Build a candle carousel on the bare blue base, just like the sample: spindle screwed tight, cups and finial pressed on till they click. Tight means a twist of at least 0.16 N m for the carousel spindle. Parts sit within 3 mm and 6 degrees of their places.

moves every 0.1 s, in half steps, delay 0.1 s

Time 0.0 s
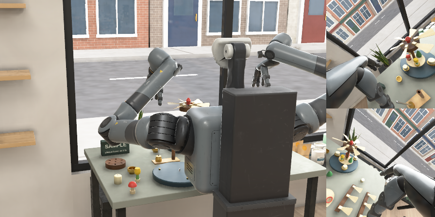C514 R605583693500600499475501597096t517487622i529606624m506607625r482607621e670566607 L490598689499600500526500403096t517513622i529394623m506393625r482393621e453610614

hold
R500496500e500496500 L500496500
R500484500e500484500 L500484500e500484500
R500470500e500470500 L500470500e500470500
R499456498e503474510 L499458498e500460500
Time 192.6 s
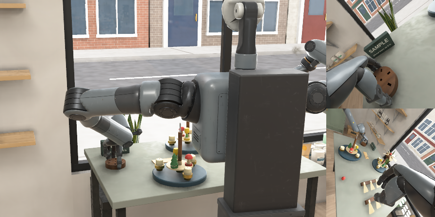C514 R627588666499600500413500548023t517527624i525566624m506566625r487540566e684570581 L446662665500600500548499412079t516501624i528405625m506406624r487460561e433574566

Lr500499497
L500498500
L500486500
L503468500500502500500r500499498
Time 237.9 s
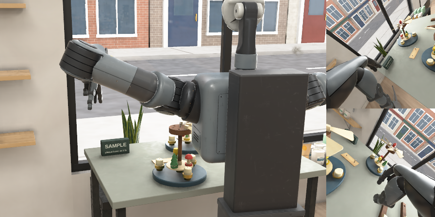C514 R572628669495600501462497592017t517524624i526569625m506544575r487540566e669564615 L432588630501600499492499400096t517510623i529397624m506397624r487460566e445533520

R587562541497542500500
R585558538497536500500e512504483 L501500502
R572552531498528501500
R551544521498518501500 L500500500
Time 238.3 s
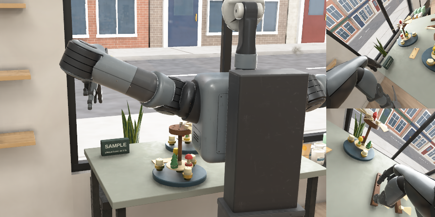C514 R590641677495600499491500600017t517524624i526569625m506544575r487540566e672566611 L432588631501600499492500400096t517510623i529397624m506397624r487460566e445532520

R530534510500510500500
R512522506500504500500
R501514502500502500500 L499500498
R498506501
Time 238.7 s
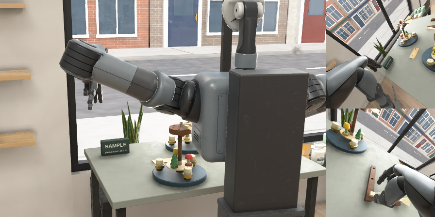C514 R596648680494600499498501600017t517524624i526569625m506544575r487540566e672568611 L432588631501600499492499400096t517510623i529397624m506397624r487460566e445532520

R500502500
hold
hold
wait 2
R499518498499502498500t500505500i500495500
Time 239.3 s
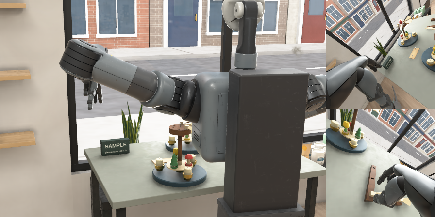C514 R596649680495600499498501600017t517524624i526569625m506544575r487540566e672568611 L432588630501600499492499400096t517510623i529397624m506397624r487460566e445532520

R500536497498502494500
R502538499t500505500i500494500
R501528502t500504500i500494500
R500518500t500504500i500494500
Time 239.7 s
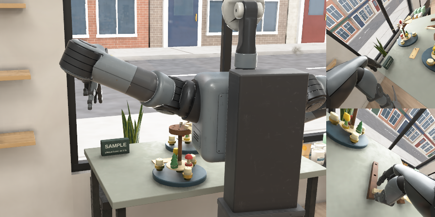C514 R596656679497600498499502600008t517529624i525563625m506544575r487540566e670573612 L432588631501600499492499400096t517510623i529397624m506397624r487460566e445532520

R502512499t500504500i500494500
Rt500504500i500494500
R500502500t500504500i500494500
Rt500502500i500497499
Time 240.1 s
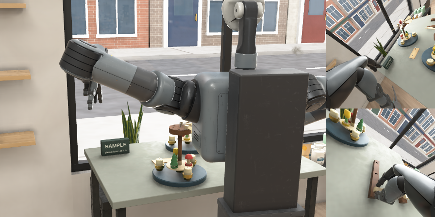C514 R596657679497600499499501600001t517533624i524557626m506544575r487540566e670574612 L432588630501600499492499400096t517510623i529397624m506397624r487460566e445532520

Rt501506498i500494497m500500498r500500499
Rt501508497i499492496m500500497r500500497
Rm500500497
Rt501509497i499491497m500500497r500500497
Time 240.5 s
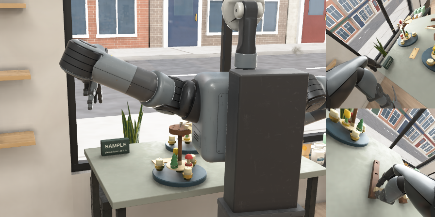C514 R596657679497600498499501600000t516533623i524556625m506544572r487540564e670574612 L432588630501600499492499400096t517510623i529397624m506397624r487460566e445532520

Rt501509498m500500497r500500497
Rm500500497r500500497
Rt502508498m500500497r500500497
R502496499
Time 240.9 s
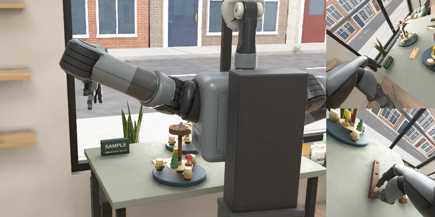C514 R596657679497600499499501600000t516534623i524556625m506544568r487540560e670574612 L432588630501600499492499400096t517510623i529397624m506397624r487460566e445532520

R502482499m500500497r500501497
R499464498
R488440497500492500500m500500497
R474422492499480498500m500501498r500501499
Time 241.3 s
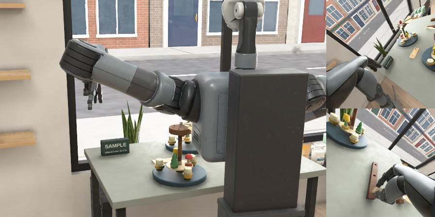C514 R595650679497600499497501600000t516534623i524556625m506544565r487541558e671570611 L432588630501600499492499400096t517510623i529397624m506397624r487460566e445532520

R448412485499466498500e501454504
R425412477500452500500e493456510
R414416473502442499500
R410420471502436499500
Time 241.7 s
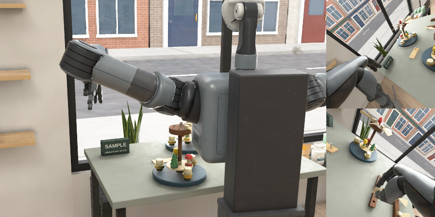C514 R581631675499600498464501593000t516534623i524556625m506545564r487542557e670561613 L432588630501600499492499400096t517510623i529397624m506397624r487460566e445533520

R410428468500434500500
R416434469500434500500
R416438469500434500500
R417442471500432500500
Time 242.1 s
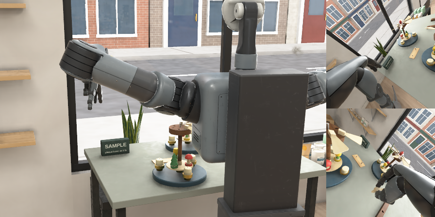C514 R562617668500600499424501565000t516534623i524556625m506545564r487542557e664556620 L432588630500600499492499400096t517510623i529397624m506397624r487460566e445533520

R416446469500432500500e453476544
R416448466500434500500
R413450466500434500500
R411450463500432500500
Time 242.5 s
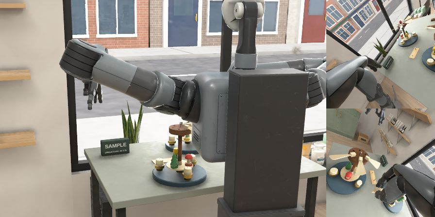C514 R544605661501600499402501520000t516534623i524556625m506545564r487542557e652552630 L432588630500600499492499400096t517510623i529397624m506397624r487460566e445532520

R403454459501432502500
R396460454501436502500
R397474451500442500500e389506542
R402488452500450500500e390506531
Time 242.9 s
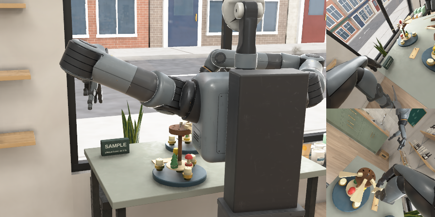C514 R522597652501600500404501472000t516534623i524556625m506545564r487542557e630553641 L432588631500600499492499400096t517510623i529397624m506397624r487460566e445532520

R422512461500464503500e416516519
R446530473500476503500
R475532487500486500500
R492524496500494500500 L504498502
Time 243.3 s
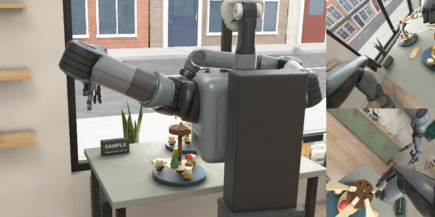C514 R509601645501600500412500453000t516534623i524556625m506545564r487542557e616557643 L432588630501600499492499400096t517510623i529397624m506397624r487460566e445533520

R500514500
R500506500
R500502500501500502500t503508498r500501499
hold
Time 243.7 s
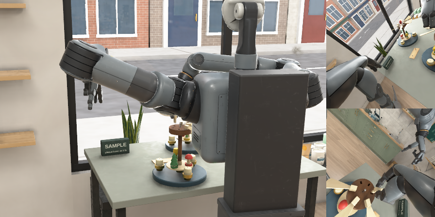C514 R509603645500600500412500452000t516534623i524556625m506545564r486542557e616558643 L432588631501600499492499400096t517510623i529397624m506397624r487460566e445533520

R500500500 L499500498
hold
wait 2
R500502500
R501504502501502504500
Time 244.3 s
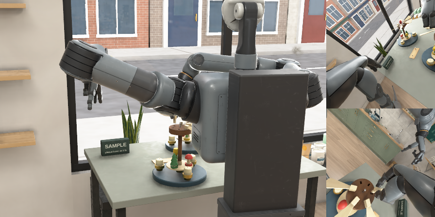C514 R509604645500600500412500452000t517534623i524556625m506545564r486543556e616558643 L432588630501600499492499400096t517510623i529397624m506397624r487460566e445533520

R502508503
R502510503
R500512500
R499512498
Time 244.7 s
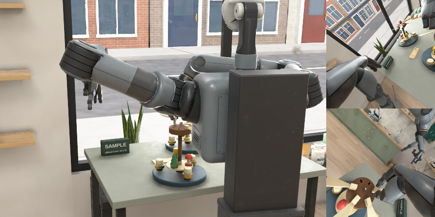C514 R509606646498600500412498453000t517534623i524556625m506545564r486543556e617560643 L432588630501600499492499400096t517510623i529397624m506397624r487460566e445533520

R500510500
R500510500501500502500
R500510500
R501510502
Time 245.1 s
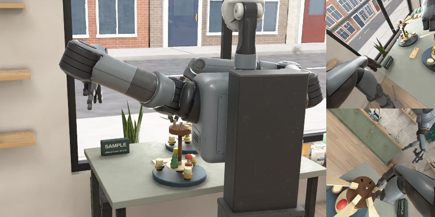C514 R509608646497600501412498453000t517534623i524556625m506545564r486543556e617561643 L432588630501600499492499400096t517510623i529397624m506397624r487460566e445533520

R500510500
R500512500
R500512500
hold
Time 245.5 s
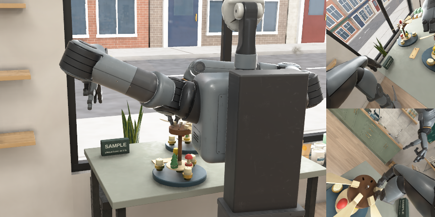C514 R509610646497600501412498453000t517534623i524556625m506545564r486543556e617562643 L432588630501600499492499400096t517510623i529397624m506397624r487460566e445533520

R502502499
hold
hold
R502500503500512500500
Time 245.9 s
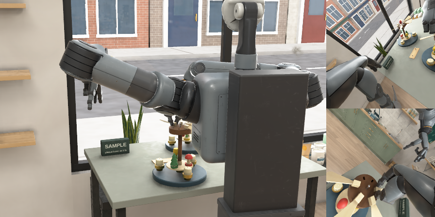C514 R509611646497600501412498453000t517534623i524556625m506545564r486543556e617562643 L432588630501600499492499400096t517510623i529397624m506397624r487460566e445533520

R506500505500528500500e523482497
R513500510500548500500e538468494 L503498500
R517500512500562500500
R520500510500568500500
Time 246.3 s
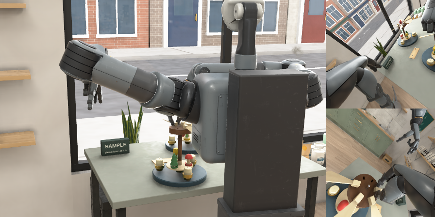C514 R511611648498600502401498484000t517534623i524556625m506545564r486543556e624557642 L432588631501600499492499400096t517510623i529397624m506397624r487460566e445533520

R520500507498570501500
R521500504500570503500
R520500503501570502500
R519500498500570500500 L499500498
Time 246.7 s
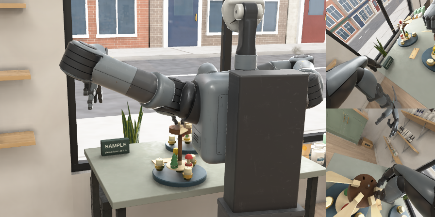C514 R516611649499600503406498535000t517534623i524556625m506545564r486543556e630555641 L432588631501600499492499400096t517510623i529397624m506397624r487460566e445533520

R520500497498570501500
R520500493500570500500
R518500491500570500500
R517500489500570500500
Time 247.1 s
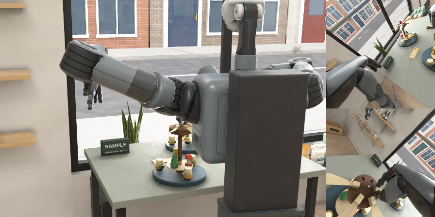C514 R520611648499600503436497577000t517534623i524556625m506545564r486543556e627557642 L432588630501600499492499400096t517510623i529397624m506397624r487460566e445533520

R516502485499570498500
R514502482499570498500
R511502481499566498500e440500508
R508500484499554498500e448496505
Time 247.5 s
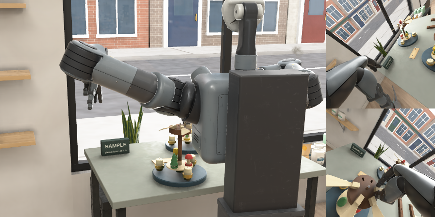C514 R523611644500600503483497598000t517534623i524556625m506545564r486543556e616558643 L432588630501600499492499400096t517510623i529397624m506397624r487460566e445533520

R504502489500538497500e458486502
R502502493500520497500e474486499
hold
hold
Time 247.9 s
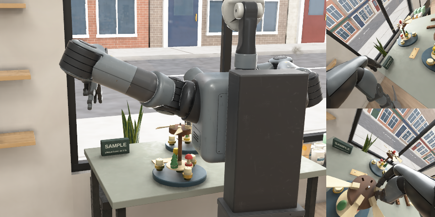C514 R524611643501600503501497600000t517534623i524556625m506545564r486543556e610556644 L432588630501600499492499400096t517510623i529397624m506397624r487460566e445533520

hold
hold
L500500500
R499502498
hold
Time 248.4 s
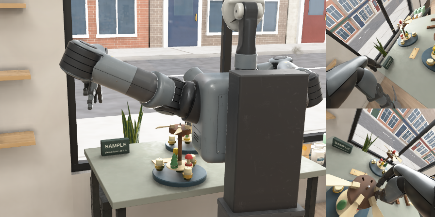C514 R524611643502600503500497600000t517534623i524556625m506545564r486543556e610556644 L432588630501600499492499400096t517510623i529397624m506397624r487460566e445533520

hold
Rt501504499i499496499
Rt500501500i500499500
Rt500499500i500501500
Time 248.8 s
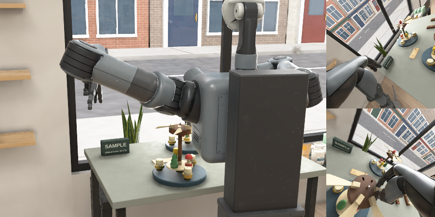C514 R524611643502600503500497600001t517534623i524557625m506545564r486543556e610556644 L432588630501600499492499400096t517510623i529397624m506397624r487460566e445533520

Rt500498500i500501500
Rt500497500i500502500
R500500500t500497500i500503500
Rt501493500i501509499m500499504r500499504
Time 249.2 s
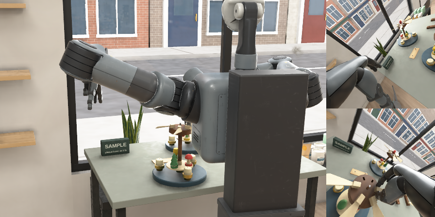C514 R524611643502600503500497600004t516531624i525559625m506545564r486543556e610556644 L432588630501600499492499400096t517510623i529397624m506397624r487460566e445533520

Rt501495500i501507499m500500506r500497506
Rm500500506r500498507 L501500502
Rm500500506r500499505
Rt500499500m500499505r500500504
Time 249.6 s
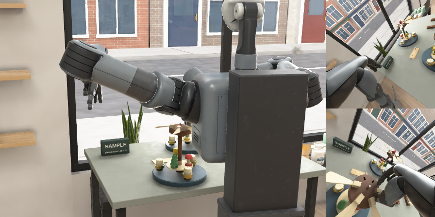C514 R524611643502600503500497600013t517526624i525566624m506545570r487540563e610556644 L432588631501600499492499400096t517510623i529397624m506397624r487460566e445533520

Rt500501500m500499504r500500503
Rt500504500i500498500
Rt500508499i499494499m500500498r500500498
Ri499495499m500500497
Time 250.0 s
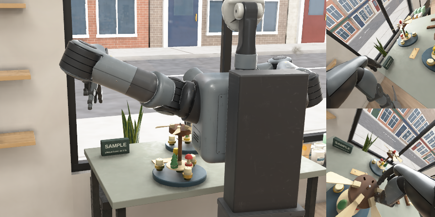C514 R524611643502600503500497600010t517528623i525565624m506543575r487540566e610556644 L432588631501600499492499400096t517510623i529397624m506397624r487460566e445533520

Rt500497500i500502501m500500501r500500501
hold
hold
Ri500501500
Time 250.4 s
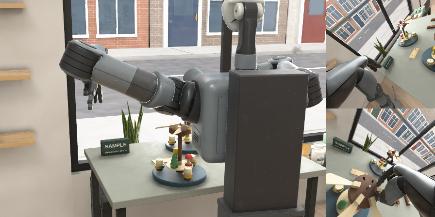C514 R524611643502600503500497600010t517528623i525565625m506543575r487540566e610556644 L432588631501600499492499400096t517510623i529397624m506397624r487460566e445533520

L499500498
R500496500t500497500i500503500
R500482500t500496500i500504500e498474497
R503468500e504454495
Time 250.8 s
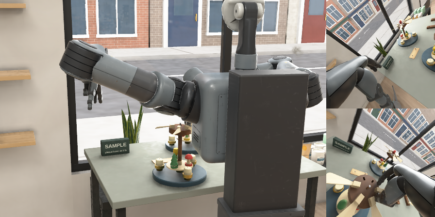C514 R524610643502600503500497600013t517526623i525567625m506543575r487540567e610554643 L432588630501600499492499400096t517510623i529397624m506397624r487460566e445533520

R512458506e519458495
R524456515498500501500e534472494 L502498499
R549470531
R571490546
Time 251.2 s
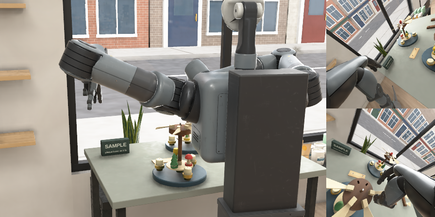C514 R527602645501600502500498600017t517523623i526569625m506543575r487540567e618548642 L432588630501600499492500400096t517510623i529397624m506397624r487460566e445533520

R588508559
R597522564
R602530563498500501500 L501500502
R602534563500498503500
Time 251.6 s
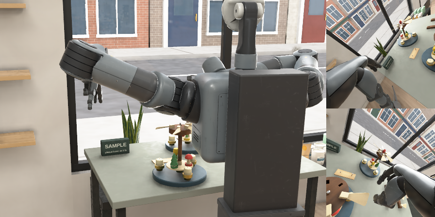C514 R547604658501600502500498600017t517523623i526569625m506543575r487540567e641551636 L432588631501600499492499400096t517510623i529397624m506397624r487460566e445533520

R597536564 L499500498
R597538564
R597540564498500501500
R597542564
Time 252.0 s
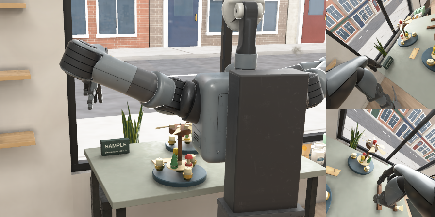C514 R568612671499600501499499600017t517523623i526569625m506543575r487540567e660554624 L432588630501600499492500400096t517510623i529397624m506397624r487460566e445533520

R596544563500500503500e547498449
R596546563
R595546561500500503500
R595548561
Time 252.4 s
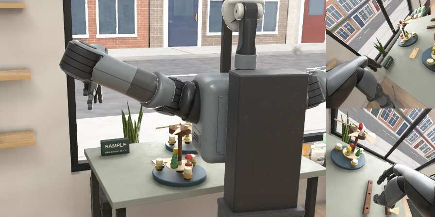C514 R589622685498600500499500600017t517523623i526569625m506543575r487540567e669554614 L432588630501600499492500400096t517510623i529397624m506397624r487460566e445533520

R592552561500500503500
R591556559
R585560555
R576564550501500502500e500512503
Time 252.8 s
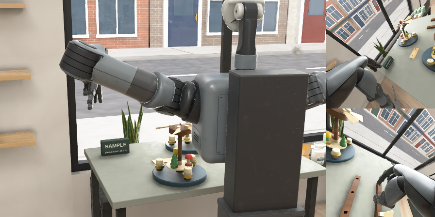C514 R609634698496600499499501600017t517523623i526569625m506544575r487540567e671557611 L432588630501600499492500400096t517510623i529397624m506397624r487460566e445533520

R558562539e496514508
R538552526e496522511 Le502492499
R520538513500500500500
R508524504
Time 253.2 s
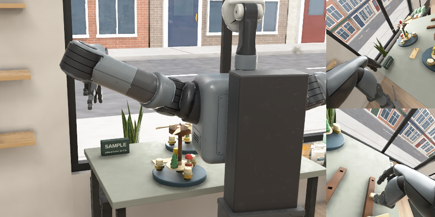C514 R620646705495600499498501600017t517523623i526569625m506544575r487540567e670561613 L432588631500600499492500400096t517510623i529397624m506397624r487460566e445532520

R500514500
R498506501
hold
hold
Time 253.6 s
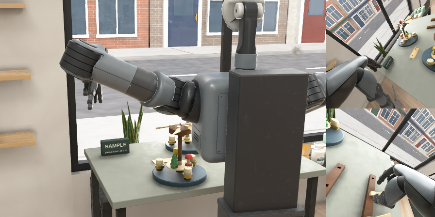C514 R621649706496600499498501600017t517523623i526569625m506544575r487540567e670562614 L432588630501600499492499400096t517510623i529397624m506397624r487460566e445532520

hold
hold
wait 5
R502518499499500498500t500503500i500497500
R503534498t500505500i500495500
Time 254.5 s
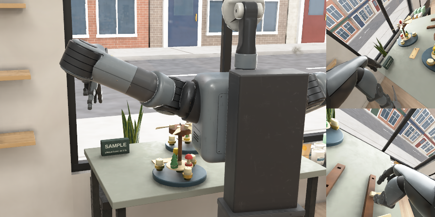C514 R621650706496600499498501600016t517524623i525569625m506544575r487540567e670563614 L432588630501600499492500400096t517510623i529397624m506397624r487460566e445532520

R502538499499502498500
R503530500t500504500i500495500
R500520500t500503500i500495500
R501510502t500503500i500495500
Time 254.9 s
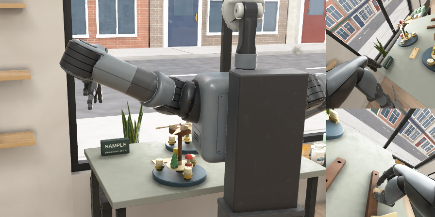C514 R621657705497600498499502600007t517529623i525562625m506544575r487540567e669566615 L432588631501600499492499400096t517510623i529397624m506397624r487460566e445532520

R500504500t500503500i500495500
Rt500504500i500495500
Ri500494500
Rt500504500i500494500
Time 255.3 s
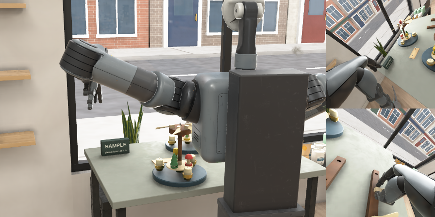C514 R621657705497600498499502600002t517532624i524557626m506544575r487540567e668567616 L432588630501600499492499400096t517510623i529397624m506397624r487460566e445532520

Rt500502499i500496498m500500499
Rt501507498i500493497m500500497r500500497
Rt501508497i499493496
Rt501509498i499492497m500500497r500500497
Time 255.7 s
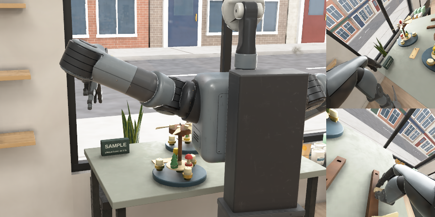C514 R621657705497600498499502600000t516533623i524556625m506544573r487541564e668567616 L432588630501600499492499400096t517510623i529397624m506397624r487460566e445532520

Rm500500497r500500497
Rm500500497r500500497
R500498500t502508498m500500497r500500497
R500484500
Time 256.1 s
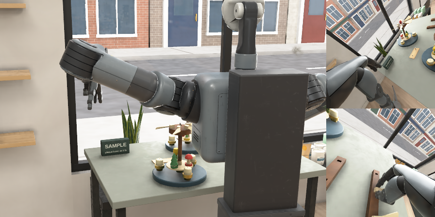C514 R621657705497600498499502600000t516533623i524556625m506544569r487541561e668567616 L432588630501600499492499400096t517510623i529397624m506397624r487460566e445532520

R502466499m500500497r500501497 L501500502
R494446495500496500500
R477430487500492500500m500500497r500501498
R453424475499488498500 L500500497
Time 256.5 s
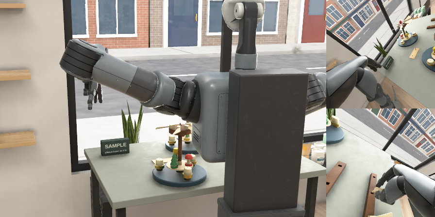C514 R619647704497600498496501600000t516533623i524556625m506544566r487542558e670561613 L432588631501600499492499400096t517510623i529397624m506397624r487460566e445532520

R431426462499482498500m500501498r500501498
R415430455499476498500e501464494 L499500498
R408436449500474500500
R404440447500472500500
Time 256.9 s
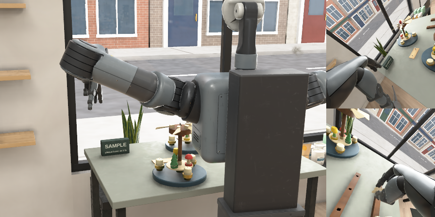C514 R602631695497600498480501598000t516533623i524556625m506545564r486543556e670554612 L432588630501600499492499400096t517510623i529397624m506397624r487460566e445533520

R405446445500470497500
R402448444500468497500
R400450446500466500500
R400450446500466500500e475482527 L501500502
